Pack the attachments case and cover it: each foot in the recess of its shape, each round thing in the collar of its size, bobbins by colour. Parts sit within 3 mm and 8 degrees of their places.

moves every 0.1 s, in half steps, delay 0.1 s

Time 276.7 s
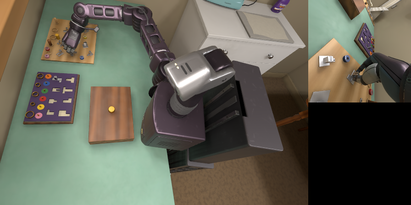C561 R434667393466594505487500401001t512530605i513549606m505537562r492534555l482533550e514615409

R500500497m500500498r500500498l500500499
R500498497i501498498l500501498
R500488497m500500498r500500498
R501476494502504499500
R504468482502516499500
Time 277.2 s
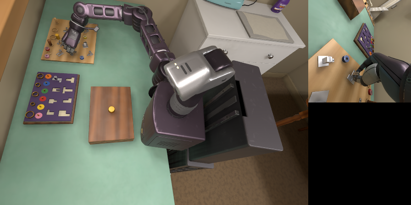C561 R434666393466594505486500401001t512530604i514549605m505537560r492534553l482534548e514615409

R505468466500528500500
R508472453500542500500
R509478444500550500500
R508484440500554500500e524484505
R509488437498556501500
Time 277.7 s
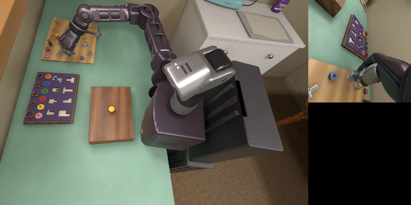C561 R435660384470594516456501410000t512530604i514549605m505537559r492534553l482534548e520613411

R509490437498556501500
R509492437498558501500
R507496438500558500500
R506498436500558500500
R504500438498558501500
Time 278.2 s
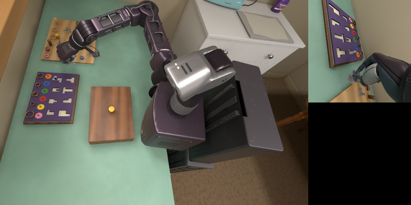C561 R438658369480594529419501441000t512530604i514549605m505537559r492534553l482534548e519609410

R505502439498558501500e429482467
R506504444498554501500t501503500e429480463
R506508446498548501500e429474457
R505512456500536500500e439472457
R504514465500524500500e453478465
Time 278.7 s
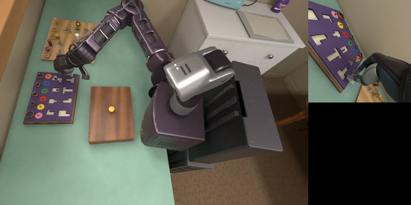C561 R439660355494594533402500482001t513530605i514549605m505537559r492534553l482534548e502605402

R503516480500512500500e472482476
R503514490e488488487
Re496496495
R502500499
hold
